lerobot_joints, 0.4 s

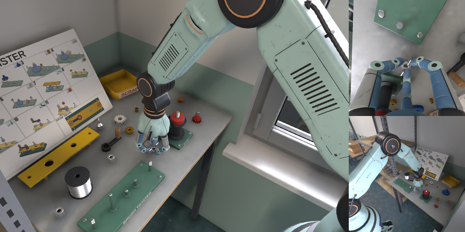R joints -8 39 102 -1 31 -4, 481 70 24, 1 1 -100, 97 23 1, 16, tips 0 -17 146, 13 7 144, -14 8 145. Torso joints 276. Base. Camera 24 407 660, 56 -51 -66, -62 -78 7
{"j1.pos": -7.7, "j2.pos": 38.7, "j3.pos": 102.4, "j4.pos": -1.5, "j5.pos": 30.7, "j6.pos": -4.2, "grip.pos": 11, "thumb_x.pos": 0.0, "thumb_y.pos": -16.5, "thumb_z.pos": 145.8, "index_x.pos": 12.8, "index_y.pos": 6.6, "index_z.pos": 144.5, "middle_x.pos": -14.4, "middle_y.pos": 7.8, "middle_z.pos": 145.2, "t1.pos": 275.8, "forward.pos": 0.0, "left.pos": 0.0, "turn_left.pos": 0.0}

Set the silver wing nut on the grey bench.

{"j1.pos": -7.7, "j2.pos": 40.5, "j3.pos": 101.7, "j4.pos": -1.6, "j5.pos": 29.7, "j6.pos": -3.6, "grip.pos": 0, "thumb_x.pos": 0.0, "thumb_y.pos": -2.6, "thumb_z.pos": 138.9, "index_x.pos": 1.5, "index_y.pos": -0.8, "index_z.pos": 137.9, "middle_x.pos": -1.1, "middle_y.pos": -3.9, "middle_z.pos": 136.1, "t1.pos": 275.9, "forward.pos": 0.0, "left.pos": 0.0, "turn_left.pos": 0.0}
